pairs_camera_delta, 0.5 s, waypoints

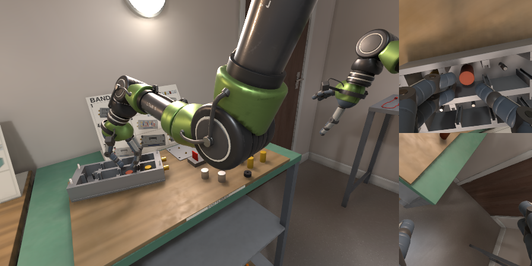R 430 -70 675, -15 44 88, 16 -87 46, 126, tips 0 -75 146, 12 74 147, -12 74 147. L -236 96 620, 9 91 41, -100 9 2, 24, tips 0 21 145, 12 -20 146, -12 -20 146. Base. Camera 404, -6 -92 -38

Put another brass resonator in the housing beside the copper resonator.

R: position x=+1 y=+0 z=+0 index index_x=+0 index_y=+0 index_z=+0 middle middle_x=+0 middle_y=+0 middle_z=+0 | L: position x=+182 y=-47 z=+9 rotation rx=-0.5 ry=+1.5 rz=+1.7 grip=+1 thumb thumb_x=+0 thumb_y=+1 thumb_z=+0 index index_x=+0 index_y=+0 index_z=+0 middle middle_x=+0 middle_y=+0 middle_z=+0 | base forward=+0 left=+0 turn_left=+0.0
